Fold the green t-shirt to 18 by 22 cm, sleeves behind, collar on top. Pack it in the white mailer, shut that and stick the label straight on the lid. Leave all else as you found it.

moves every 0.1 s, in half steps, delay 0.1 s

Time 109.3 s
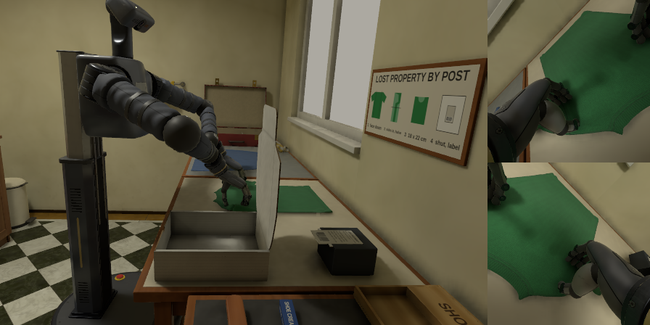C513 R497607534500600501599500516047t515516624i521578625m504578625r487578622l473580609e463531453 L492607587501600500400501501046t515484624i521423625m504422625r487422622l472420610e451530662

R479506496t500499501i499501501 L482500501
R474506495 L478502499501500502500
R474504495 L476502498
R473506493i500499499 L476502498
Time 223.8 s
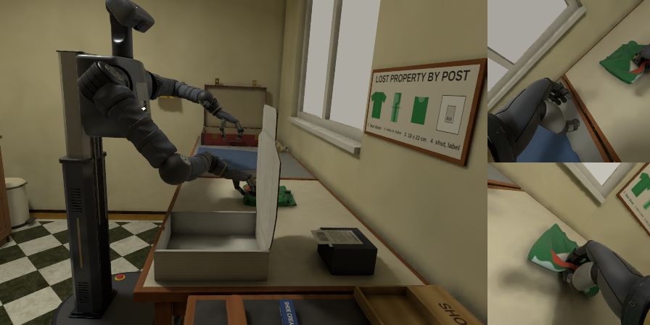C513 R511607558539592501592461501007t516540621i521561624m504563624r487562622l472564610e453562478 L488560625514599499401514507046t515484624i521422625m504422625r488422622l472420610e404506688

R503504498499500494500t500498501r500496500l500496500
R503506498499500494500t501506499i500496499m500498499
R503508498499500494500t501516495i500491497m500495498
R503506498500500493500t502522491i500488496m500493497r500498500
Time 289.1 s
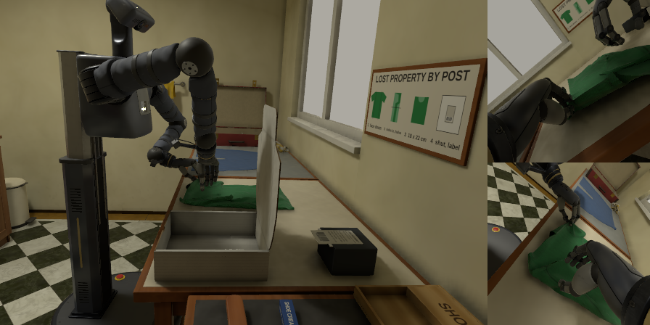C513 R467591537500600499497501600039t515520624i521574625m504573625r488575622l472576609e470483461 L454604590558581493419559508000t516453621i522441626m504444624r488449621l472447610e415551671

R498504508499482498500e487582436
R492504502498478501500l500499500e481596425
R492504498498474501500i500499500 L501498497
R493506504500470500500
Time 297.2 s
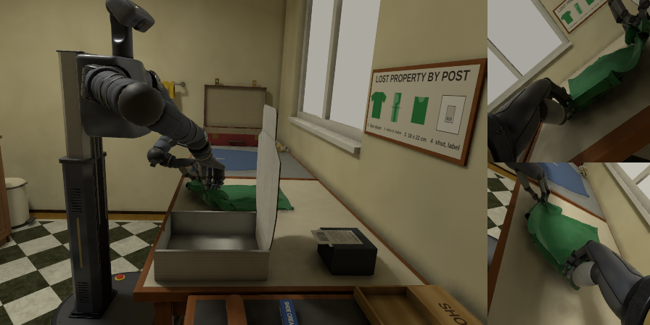C513 R473589522500600500545500589000t517546622i521559626m504553624r488549622l473551609e446512428 L454603590559581493420559508000t516453621i522441626m504444624r488449621l472447610e415551671

R509498495499522498500
R505500497499516498500
R503500498500510500500
hold
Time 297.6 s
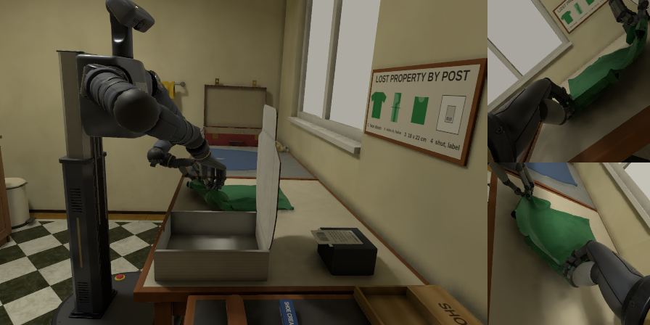C513 R475589521500600500558500581000t517546622i521559626m504553624r488549622l473551609e443516426 L454603590559581493420559508000t516453621i522441626m504444624r488449621l472447610e415551671

hold
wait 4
R500500500500502500500 L502498499500500504500
R500498500500506500500 L504498500502500511500
R502496499500510500500 L510496501502500515500
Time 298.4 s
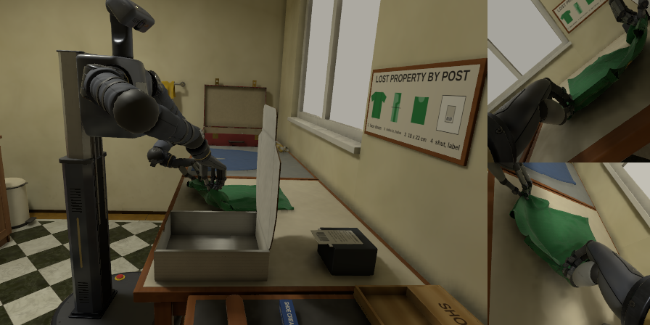C513 R475589521500600500559500581000t517546622i521559626m504553624r488549622l473551609e443516426 L454603590558581493419558508000t516453621i522441626m504444624r488449621l472447610e415551671

R504496500500514500500 L514494503502500520500
R505496501500518500500 L518488503504498526500
R505494501500520500500 L524484504504498530500
R510492501500522500500 L530482503504500530500e531468509
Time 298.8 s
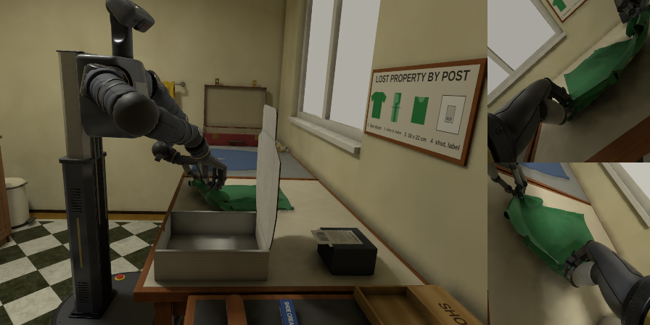C513 R476588521500600500568500573000t517546622i521559626m504553624r488549622l473551609e443518427 L457602591542591496410542509000t516454622i522441626m504444624r488449621l472447610e419545673

R513492502500522500500 L533480504502500531500e537464508
R517492501500522500500e512502509 L541474506502498534500
R517490501502524499500e512500509 L545468505503496536500
R520488502501524497500e511504507 L548464506504496533500
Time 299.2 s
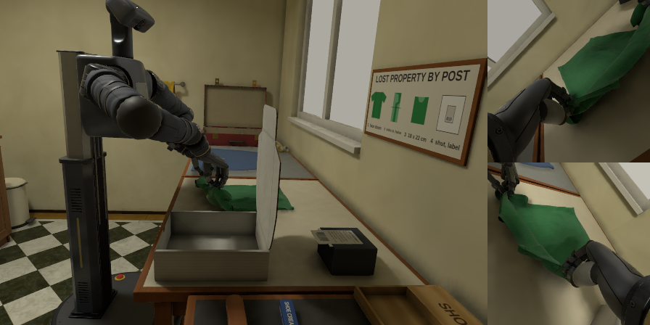C513 R478586521500600500578500562000t517546622i521559626m504553624r488549622l473551609e445519428 L463598592522597498403523509000t516454622i522441626m504444624r488449621l472447610e425539674

R522488501501522497500 L548462506502496527500
R524484502501520497500 L546460507500496516500
R525480503500518500500 L544460506
R531474505500516500500 L545458508500498500500
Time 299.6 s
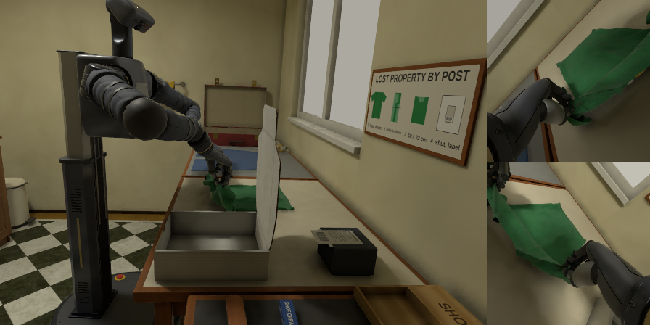C513 R483584522502600501588498548000t517546622i521559626m504553624r488549622l473551609e447520430 L473590593504600500400504506000t516454622i522441626m504444624r488449621l472447610e433532674

R534468505499516498500 L546456507
R535464507499516498500 L546454507500498500500
R535462507500514500500 L546452507500496500500
R538460505502512499500 L545452508
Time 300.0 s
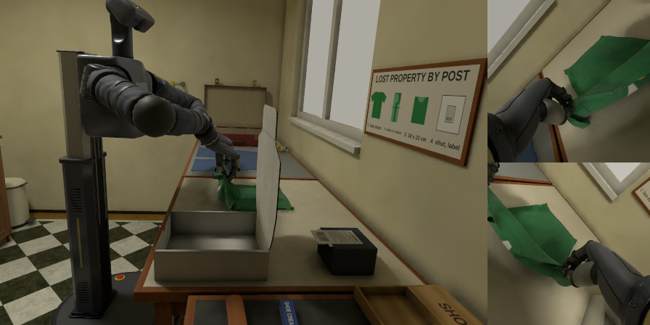C513 R491576523502600500593498535000t517546622i521559626m504553624r488549622l473551609e453518435 L484579595503600500400503505000t516454622i522441626m504444624r488449621l472447610e437525674

R537458508501510497500e520476514 L544452506
R536458506499508498500 L543450505
R536458506499508498500 L544450506500498500500
R536456506501508497500 L541450506e519474493
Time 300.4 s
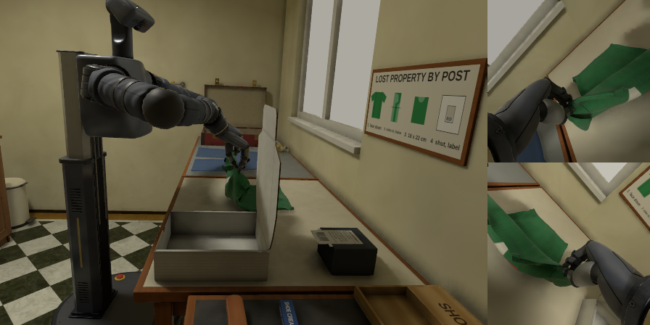C513 R498568524503600501596497529000t517546622i521559626m504553624r488549622l473551609e456514437 L493570596503600500400503504000t516454622i522441626m504444624r488449621l472447610e439522674

R536456506501506497500 L539450507501498497500e516474495
R535452504502504496500 L536448506
R533454504501504495500 L534452505500500496500
R518472503 L523468503500500496500
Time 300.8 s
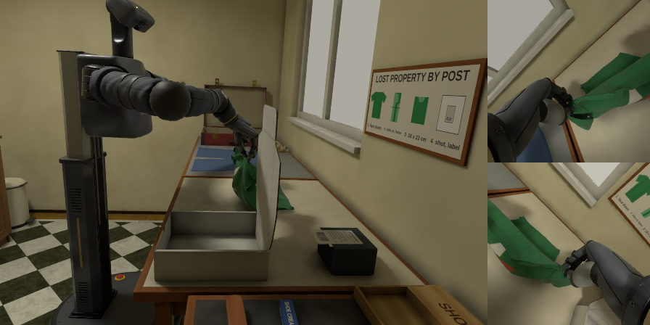C513 R507558525505600501597495525000t517546622i521559626m504553624r488549622l473551609e459509440 L502559597504600500400504502000t516454622i522441626m504444624r488449621l472447610e443517673

R505490501
hold
R500500500
hold
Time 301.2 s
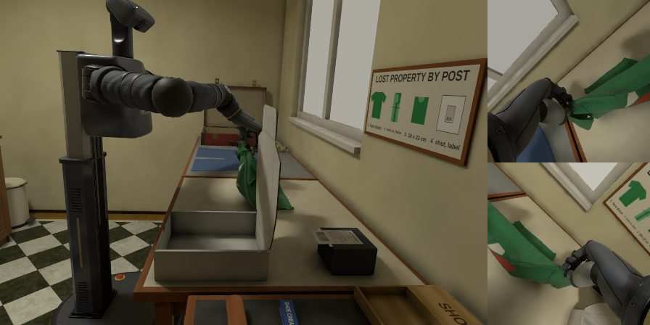C513 R509555526507600501597493524000t517546622i521559626m504553624r488549622l473551609e460508441 L505555598506600500400506502000t516454622i522441626m504444624r488449621l472447610e444516672

hold
hold
R514478501501502497500 L515478502501500497500
R530456503501504495500 L531454505500500496500
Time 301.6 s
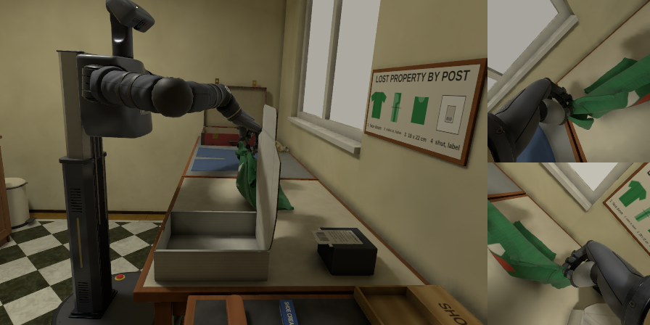C513 R509555526507600501597493524000t517546622i521559626m504553624r488549622l473551609e460508441 L505555598506600500400506502000t516454622i522441626m504444624r488449621l472447610e444516672

R536446506501504495500 L536444506500500493500
R536446506501504495500e513472513 L535446504500500493500
R535444504502504492500e508472514 L535446504500498493500
R535446504502504492500e508472514 L535446504499498491500
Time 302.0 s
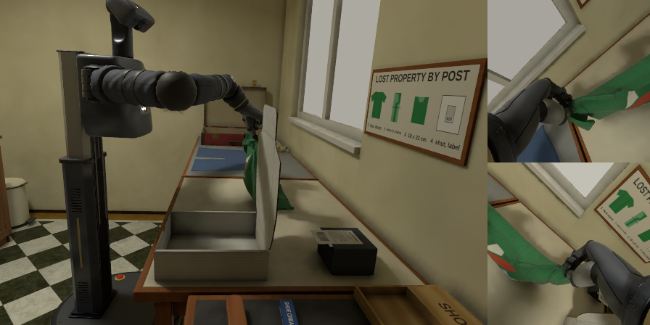C513 R517544527511599502597489521000t517546622i521559626m504553624r488549622l473551609e462503443 L512544599511599500401511502000t516454622i522441626m504444624r488449621l472447610e446512671

R535448504502502492500e509478515 L535446504499500491500e512480493
R538444505502502492500 L535446504499500491500
R537446503502502492500 L535448504499500491500
R537450503500502493500 L537450503500500493500
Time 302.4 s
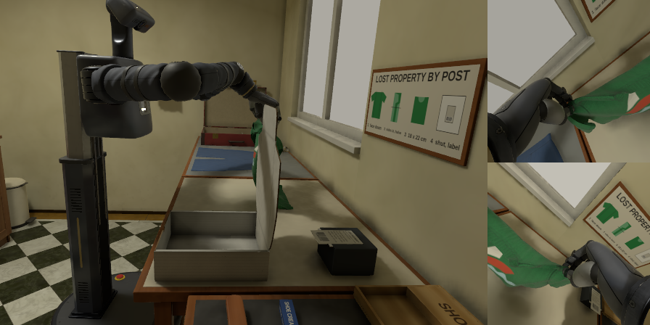C513 R525532528517599503597483518000t517546622i521559626m504553624r488549622l473551609e464498446 L520532600517599500401517502000t516454622i522441626m504444624r488449621l472447610e449508669

R539448502502502492500 L539446502501500490500
R539446502502502492500 L539446502499500491500
R537444503501502490500 L537444503499500491500
R537440503501502490500e506470517 L537440503501500490500
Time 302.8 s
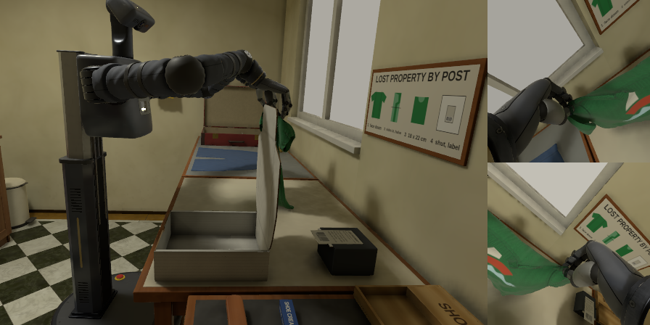C513 R534521528522597504596478517000t517546622i521559626m504553624r488549622l473551609e466495450 L529521600523597500403523502000t516454622i522441626m504444624r488449621l472447610e453505666

R539442502501502490500 L540442504501500490500
R542446503501502490500 L542448503499500491500
R544456504501500490500 L543456502499500491500
R544464504502500492500 L546464503501500490500e512482486
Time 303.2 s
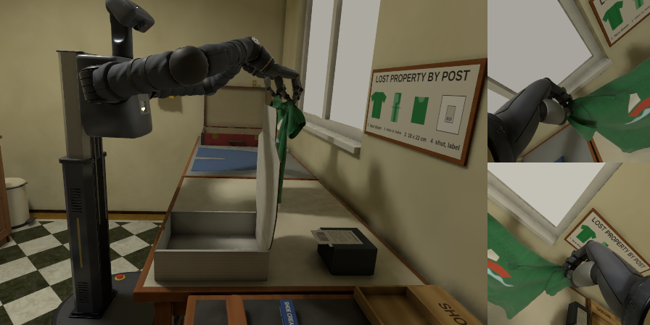C513 R544507529530595504594470515000t517546622i521559626m504553624r488549622l473551609e468489455 L539507601530595500405530502000t516454622i522441626m504444624r488449621l472447610e458500661

R549474503502500492500 L549474503501500490500
R551482504501500490500 L550482505499500491500
R556490504501500490500 L555488506499500491500
R560492503502500492500 L560490503499500491500
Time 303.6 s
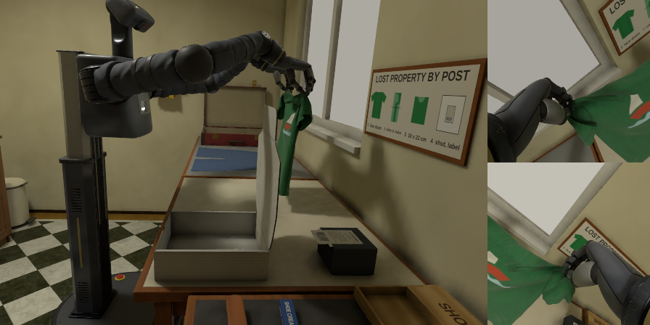C513 R555502530536593505592464515000t517546622i521559626m504553624r488549622l473551609e471488461 L550502602536593500407536502000t516454622i522441626m504444624r488449621l472447610e461498657

R557494505502500492500 L559494504499500491500
R551496504502500492500 L551496504500500493500
R539498502 L537498503501500495500
R526498501500502496500e507496519 L524498502500498496500
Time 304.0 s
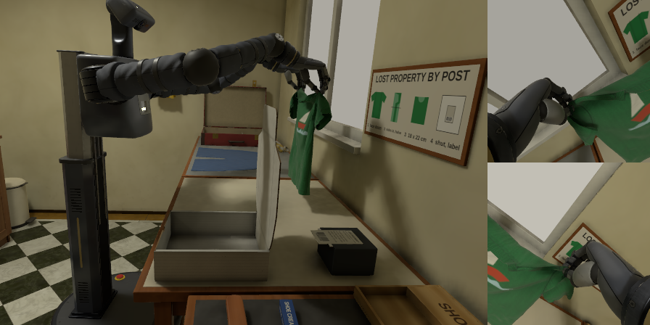C513 R566501531540591506590459515000t517546622i521559626m504553624r488549622l473551609e473489466 L562501603540592500409540502000t516454622i522441626m504444624r488449621l472447610e464498653

R513498502e501494509 L513500502
hold
R499498498502500499500
R499498498
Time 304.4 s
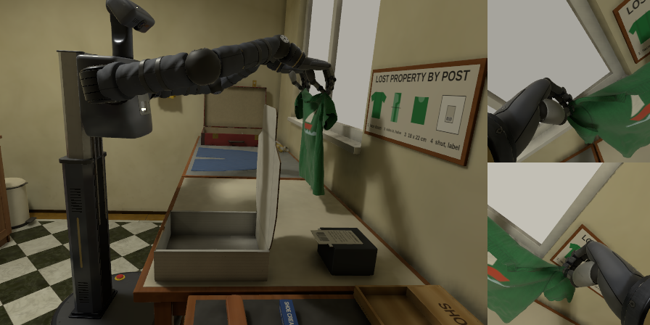C513 R570501531542591506590458514000t517546622i521559626m504553624r488549622l473551609e474489468 L565501603542591500409542501000t516454622i522441626m504444624r488449621l472447610e465499651

hold
hold
L499500498
hold
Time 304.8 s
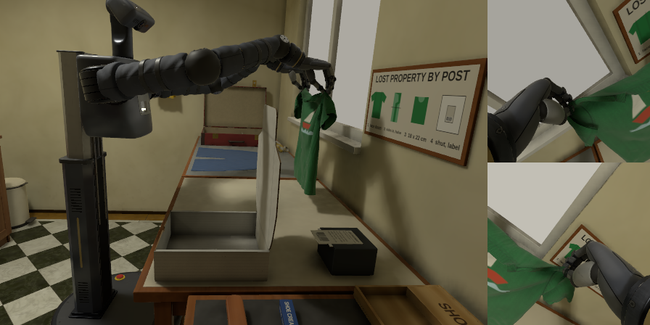C513 R570501531542591507589458514000t517546622i521559626m504553624r488549622l473551609e474489468 L565500603542591500409542501000t516454622i522441626m504444624r488449621l472447610e465499651

hold
hold
hold
hold
